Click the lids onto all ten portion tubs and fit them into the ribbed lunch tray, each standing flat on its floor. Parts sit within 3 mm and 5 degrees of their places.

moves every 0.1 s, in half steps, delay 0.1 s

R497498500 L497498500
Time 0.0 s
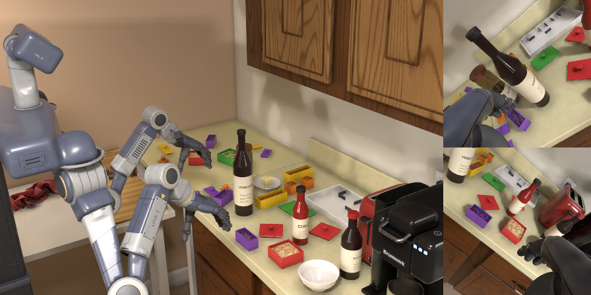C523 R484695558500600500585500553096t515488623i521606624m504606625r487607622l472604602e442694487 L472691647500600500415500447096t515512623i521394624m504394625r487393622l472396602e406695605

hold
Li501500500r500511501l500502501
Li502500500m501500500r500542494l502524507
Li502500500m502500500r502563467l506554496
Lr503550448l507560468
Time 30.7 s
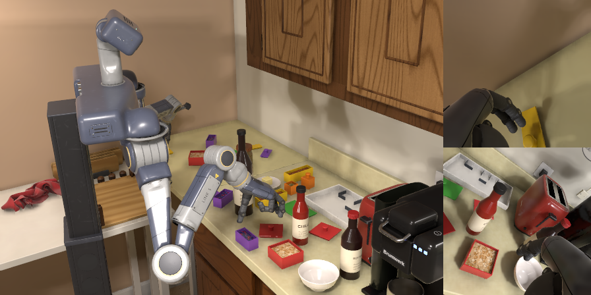C523 R523695575500600500596500528096t515488623i523606624m506606625r490540566l478539560e465694518 L426733817500600500563500422028t515474624i524432625m507432625r490460566l479460559e403677728

L498522499
L498514499
L498508496
hold
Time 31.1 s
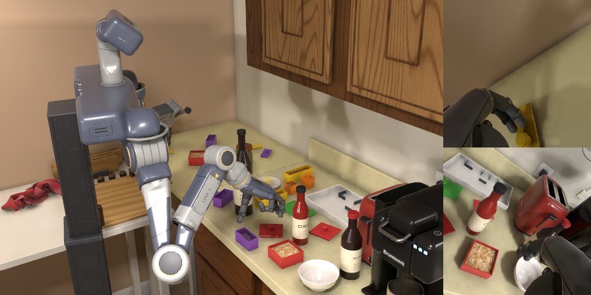C523 R523695575500600500596500528096t515488623i523606624m506606625r490540566l478539560e465694518 L426737817500600500563500422028t515474624i524432625m507432625r490460566l479460559e405679727

L498498499
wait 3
Lt500495500i500505500m500505500
hold
Li500505500m500505500
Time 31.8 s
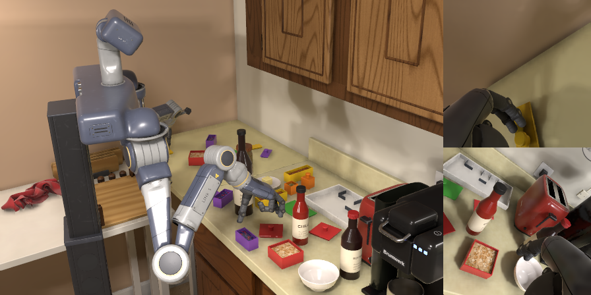C523 R523695575500600500596500528096t515488623i523606624m506606625r490540566l478539560e465694518 L426738818500600500563500422026t515474624i524433625m507433625r490460566l479460559e405679727

Lt500496500i499505500m500506500
Li500505500m500505500
Lt500497500i500505500m500506500
Lt500501500i500506500m500500499
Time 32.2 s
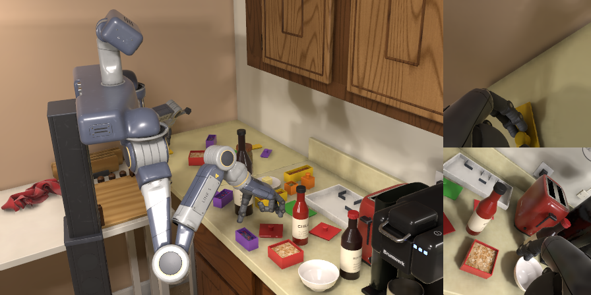C523 R523695575500600500596500528096t515488623i523606624m506606625r490540566l478539560e465694518 L426738818500600500563500422015t515469624i524439626m507439626r490460566l479460559e405679727

Lt501496499i499501499m499503498
Lt501490498i499502499m499504498r500500498l500500498
Lr500500497
L500494497t501491498i499503499m500504499l501500497
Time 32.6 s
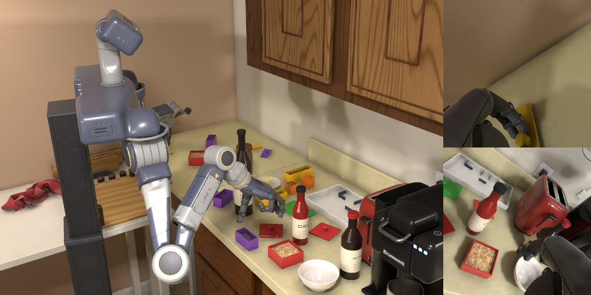C523 R523695575500600500596500528096t515488623i523606624m506606625r490540566l478539560e465694518 L426738818500600500563500422013t515469624i524441625m506441625r490460566l479460559e405679727

L498486496i499504498m500505498r500500497
L497468498500500497500r500500497l501499498
L498448499r500500497l500500498
L508434496500506500500e484480508
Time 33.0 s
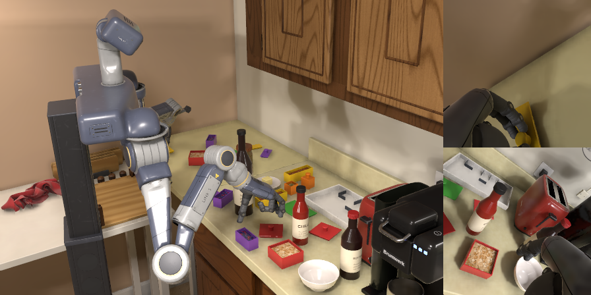C523 R523695575500600500596500528096t515488623i523606624m506606625r490540566l478539560e465694518 L426734817501600500563500422012t515468625i524441625m506441625r490460562l479460556e403678727

L522428492500516500500t500492497r500500497l500500498e482480506
L534434489500526500500e485486503
L543450488500532500500
L543462488500532500500r500499499l500499499
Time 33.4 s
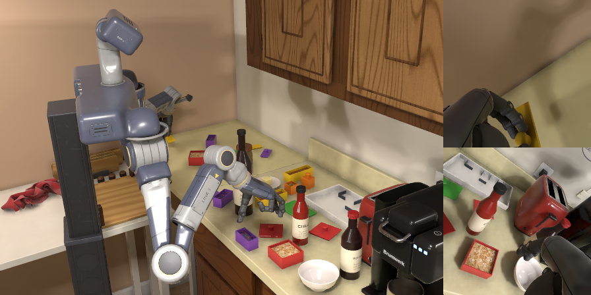C523 R523695575500600500596500528096t515488623i523606624m506606625r490540566l478539560e465694518 L431720816501600500554500416012t515468624i523441625m506441625r490460559l479460553e400675728

L539468490500528500500
L529476492500520500500
L519482495500514500500t499492498i500504499r499499499l500499499
L511488496500510500500
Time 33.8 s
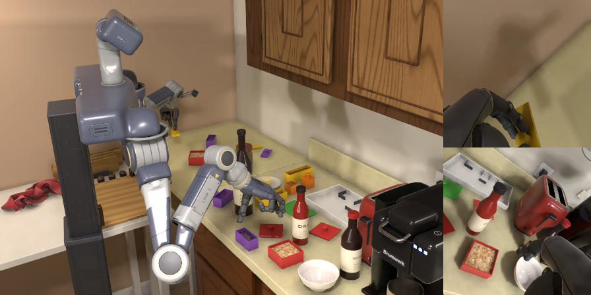C523 R523695575500600500596500528096t515488623i523606624m506606625r490540566l478539560e465694518 L439713815500600500535500406012t515468624i523441625m506441625r490459558l478459552e399674728

hold
L500498497500500497500
Lt500491498r500499499
hold
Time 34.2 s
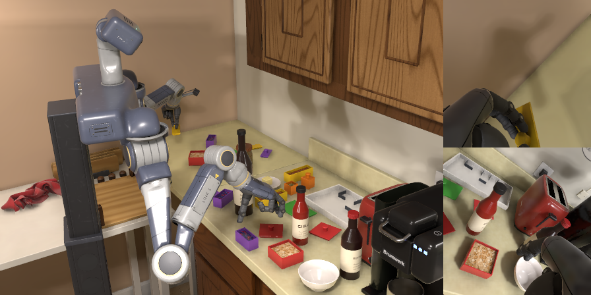C523 R523695575500600500596500528096t515488623i523606624m506606625r490540566l478539560e465694518 L441712814501600500531500405012t514468624i524442625m506441625r490458557l478458551e399674728

Lm500505498r500499499 B500501496
B499502486
Lt501490497 B498505472
B497507458
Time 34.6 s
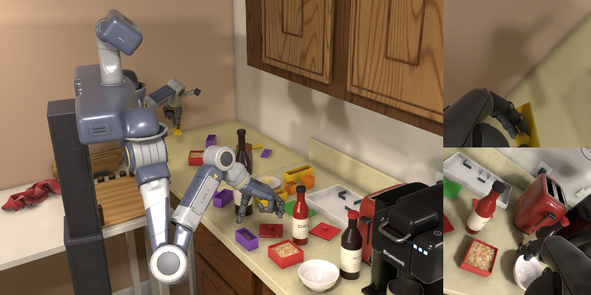C523 R522695574500600500596500526096t515488623i523606624m506606625r490540566l478539560e463694517 L444712814501600500529499404012t514468624i524441625m506441625r490457556l478458551e401674729

L497498498i499504499m500506498 B497509446
B497510437
L498498499502500501500 B496512432
Lt500490497 B496512430
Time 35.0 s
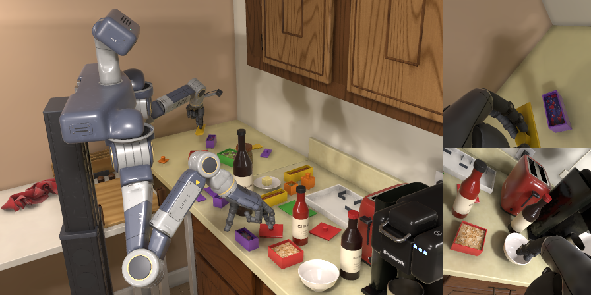C523 R513695560500600500599500511096t515488623i523606624m506606625r490540566l478539560e446694514 L474712810501600500514499401012t515468624i524441625m507441626r490457556l478458551e418674733

B496512431
L497498498t500489497m499507497 B497511436
B497509444
Li499505499 B497507454
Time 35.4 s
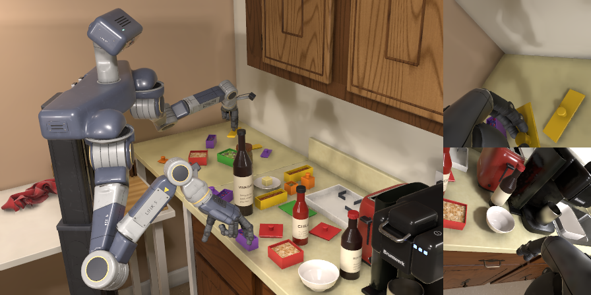C523 R498695546500600500599500490096t515488623i523606624m506606625r490540566l478539560e422694514 L512712798501600500493500400012t515468624i524441625m507441626r490457556l478458551e441674734

B498505467
B499503481
hold
hold
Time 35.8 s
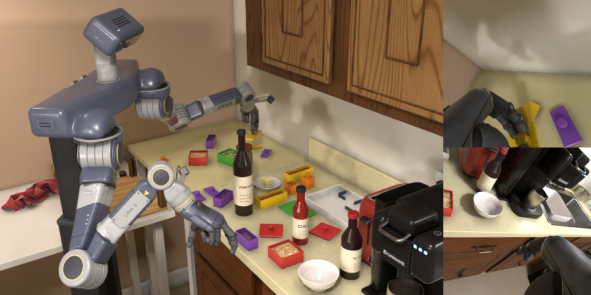C523 R489695539500600500598500479096t515488623i523606624m506606625r490540566l478539560e410694516 L530712788500600500482500402012t515468624i524442626m506441626r490457556l478458551e452674733

hold
hold
L500494490500508500500
L503490480500516500500
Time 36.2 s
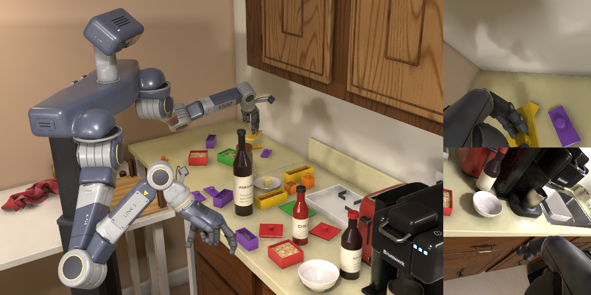C523 R489695539500600500598500479096t515488623i523606624m506606625r490540566l478539560e410694516 L530712788501600500482500402012t515468624i524442626m506441626r490457556l478458551e452674733

L505490471500524500500
L508492463501532498500
L512492456501538498500
L513494451500542500500
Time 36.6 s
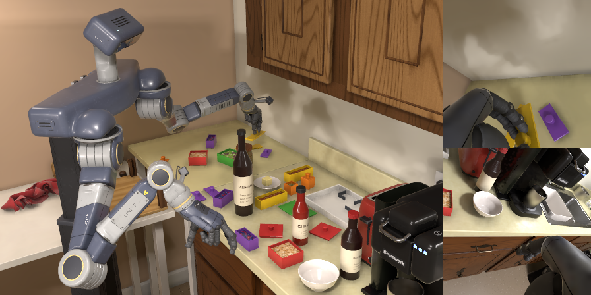C523 R489695539500600500598500479096t515488623i523606624m506606625r490540566l478539560e410694516 L532711783501600500465501406012t514468624i524442626m506441626r490457556l478458551e449676732

L514494453500544500500e480504500
L511494453500544500500e480502500
L510494455500542500500e483504499
L511496453498542499500e486504499
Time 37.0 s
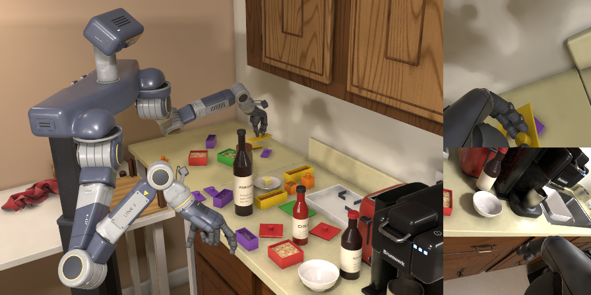C523 R489695539500600500598500479096t515488623i523606624m506606625r490540566l478539560e410694516 L535710772500600501436501423012t514468624i524442626m506441626r490457556l478458551e444678731

L510496455498544499500
L509496456498544499500
L508496458500544500500
L505494461501544498500
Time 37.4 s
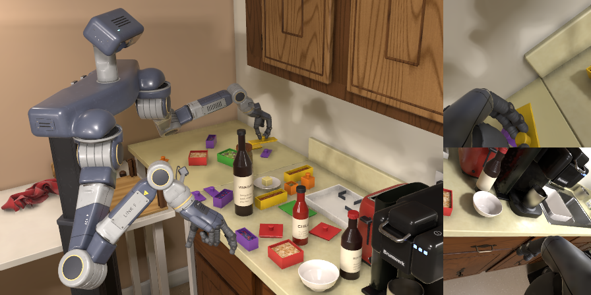C523 R489695539500600500598500479096t515488623i523606624m506606625r490540566l478539560e410694516 L538709762501600500414501448012t514468624i524442626m506441626r490457556l478458551e441679731

L506494464500544497500
L504496465498544499500
L503496464500544500500e503490505
L502496466500544500500e505488507
